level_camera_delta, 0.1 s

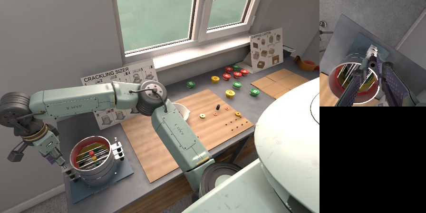R -363 535 294, 0 100 0, -88 0 47, 17. Base. Camera 736, 0 69 73, 100 0 0

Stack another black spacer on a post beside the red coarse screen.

R500525500500500500494 B500500500
